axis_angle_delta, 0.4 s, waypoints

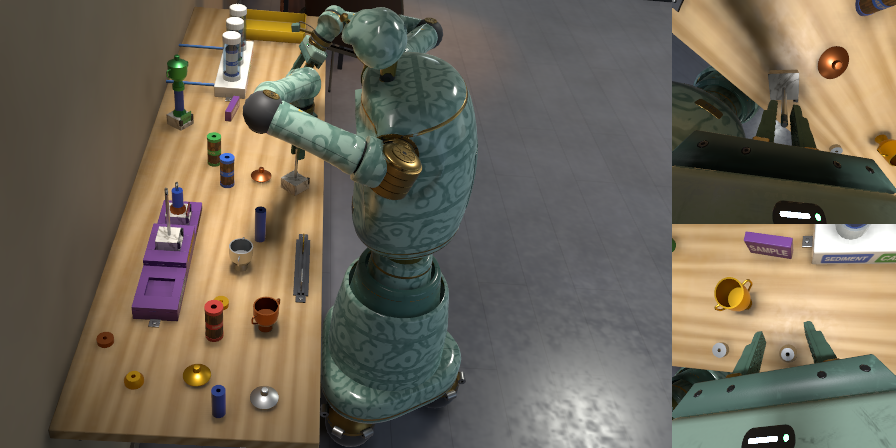R 340 -497 117, 49 13 -86, 26 -97 0, 54. L 317 -80 117, 0 0 -100, 55 -83 0, 19. Base. Camera 314 1604 1259, -6 -77 -63, -100 0 9

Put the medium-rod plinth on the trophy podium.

right position: 0.0 0.0 0.0
left position: 0.0 0.0 1.1; gripper: 0.0
base: 0.0 0.0 0.0
